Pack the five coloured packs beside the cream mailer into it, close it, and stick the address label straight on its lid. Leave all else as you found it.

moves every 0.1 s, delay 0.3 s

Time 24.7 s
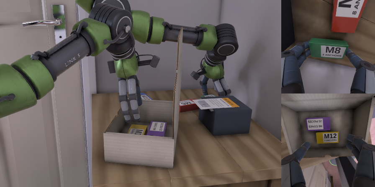C520 R497568423521597493493494400095t500443645i512556647m488556646e432539345 L564584487516599507461500592082t500550645i512450646m488450647e477512455

R496498485486479493500t500512500i500488500m500487500 L474491501498524503500
R497497486486479493500t500512500i500488500m500488500 L471491503498525503500
R497497486486479493500t500512500i500488500m500488500 L467488504498525502500
R497497487486479493500t500512500i500488500m500488500 L464487503498525502500
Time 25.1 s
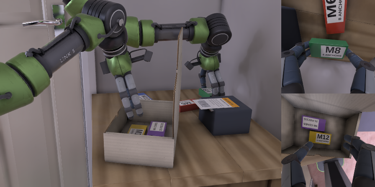C520 R496567417534593484517477404070t500456645i512544647m488542646e430539344 L557580486513599499485503599082t500550645i512450646m488450647e467521455

R498497487486479493500i500493500m500494500 L461485501499525501500
R499496487486479494500 L460484497499525500500
R500496487486479494500t500503500i500497500m500497500 L459483491499525500500
R501496487486479494500m500498500 L458483486499525499500
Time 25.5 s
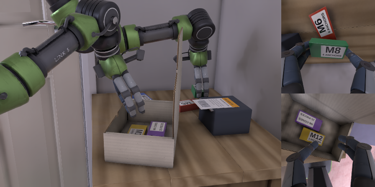C520 R496566413544587480533463413045t500468646i512531647m488530646e429539342 L548577487510599494509505599082t500550645i512450646m488450647e454529454

R501497487486479494500t500506498i500495499m500495499 L458483479499525499500
R502497487486479495500t500501500i500499500m500499500 L458483473500525499500
R502497487486479495500t500504499i500497499m500497499 L459484466500524499500
R502497487486479495500t500499501i500499501m500500501 L460486460500524498500
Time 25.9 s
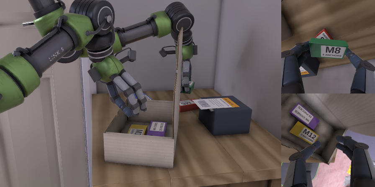C520 R497565409557580479550446432036t500473645i512527646m488527646e428539341 L533571483509599490539506592082t500550645i512450646m488450647e440535452

R502497487486479495500t500502500i500498500m500498500 L462487455500525498500
R502496487485479495500t500498501i500500501m500500501 L464488451500525498500
R503496487485479495500 L466490448499525499500
R503497487485479495500 L468492446499525499500
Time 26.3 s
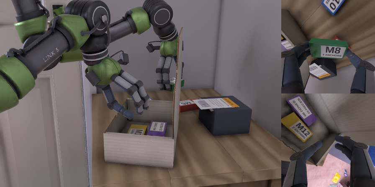C520 R498564406565574481559436451033t500475645i512525647m488525646e426539339 L523567473508599489559504580082t500550645i512450646m488450647e426538448

R503497486485479495500 L471493445499525499500
R503497485485479495500 L473495444499525499500
R503496485485480495500 L476496444499525499500
R503496484485480495500 L479498445499525499500
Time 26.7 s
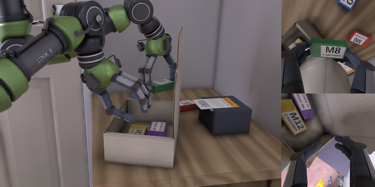C520 R499563402573567486563426476034t500474646i512525647m488525647e425539336 L513564457506599487579503561082t500550645i512450646m488450647e414539445

R503496484485480495500 L483500446499525499500
R503496483485479495500 L486502446499525499500
R503495484485479495500 L488502446498525499500
R502495483485480495500 L490503446498525499500
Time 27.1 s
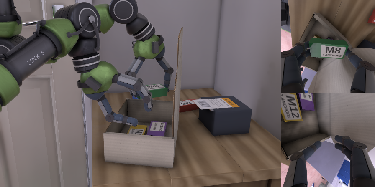C520 R501562397579561493561421503034t500474646i512525647m488525647e422539332 L506563439503599485593502538082t500550645i512450646m488450647e407539445

R502494483485480495500 L492504446498525499500
R502494483484480495500 L494505447499524499500
R502494484484480495500 L495504453499521499500
R502494484484480495500 L496503461498517499500
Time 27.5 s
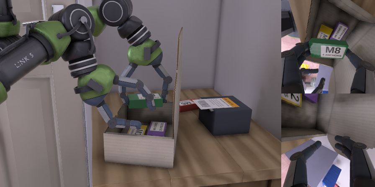C520 R502560392583556502553420529034t500474646i512525647m488525647e418539327 L503564422500599484599502511082t500550645i512450646m488450647e407539446

R503493484484479495500 L497502475498511499500
R502493485484479496500 L498501487499506499500
R502492486485479496500
R502493486485480496500
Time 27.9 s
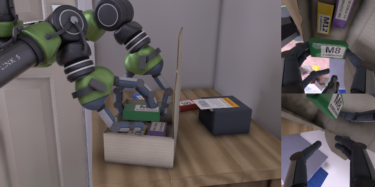C520 R503559387585552512539425553034t500474646i512525647m488525647e414538322 L502566407497599483599501488082t500550645i512450646m488450647e409539446

R503493487485480496500
R504493487484480496500
R504493488484479496500 L499499500
R504494489485480496500
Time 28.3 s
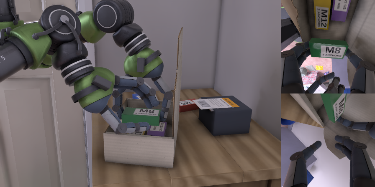C520 R505556383583551524519435573034t500474646i512525647m488525647e410536317 L502566405497599483599500485082t500550645i512450646m488450647e409539446

R503495491487482496500
R502496493490486497500
R501497495493491498500
hold
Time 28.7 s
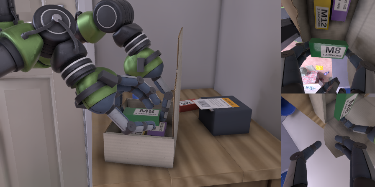C520 R506555380579552532501446584034t500474646i512525647m488525647e405535315 L502566405497599483599500485082t500550645i512450646m488450647e409539446

hold
hold
hold
hold
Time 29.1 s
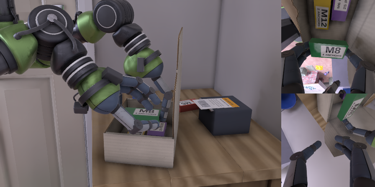C520 R507554378577553536491453588034t500474646i512525647m488525647e403534314 L502566405498599483599500485082t500550645i512450646m488450647e409539446

L499515500
L499532501
L499547501
L499552501
L499547500
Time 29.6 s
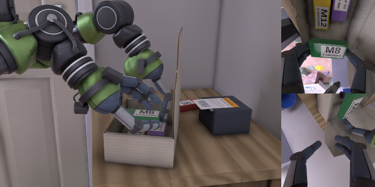C520 R507554378577553536491453588034t500474646i512525647m488525647e403534314 L502570405497599483599500485082t500550645i512450646m488450647e408539446

L499538500t500492500i500507500m500507500
L499523500t500497500i500502500m500502500
Lt500501500i500499500m500499500
Lt500502500i500498500m500498500
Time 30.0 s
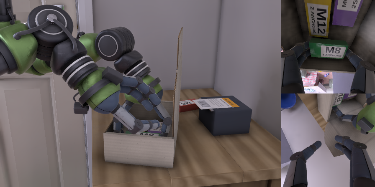C520 R507554378577553536491453588034t500474646i512525647m488525647e403534314 L502585405497599483599500485083t500550645i512450646m488450647e405539447

Lt500503500i500497500m500497500
Lt500504500i500496500m500496500
Lt500504500m500496500
hold
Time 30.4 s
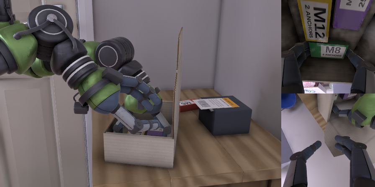C520 R507554378577553536491453588034t500474646i512525647m488525647e403534314 L502588406497599483599500485088t500553645i512448646m488448647e405539447

Lm500499500
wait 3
R501500499497496499500 L499484500
R503499499493492497500 L499467500
R504499497489487496500 L499448501
R505499496486484495500 L498439506499499500500t500495500i500505500m500504500
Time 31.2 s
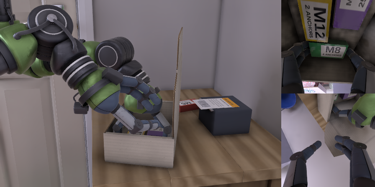C520 R507554378577553536490453588034t500474646i512525647m488525647e403534314 L502587406497599483599500485094t500557645i512445646m488445647e405539447

R504499495485483495500 L495446525498494500500t500487500i500512500m500512500
R504498495484482495500 L492459546497488500500t500487500i500512500m500512500
R503497496484482495500 L490473563496483500500t500495500i500504500m500505500
R502497496483482494500 L492481571496480499500t500496500i500504500m500503500
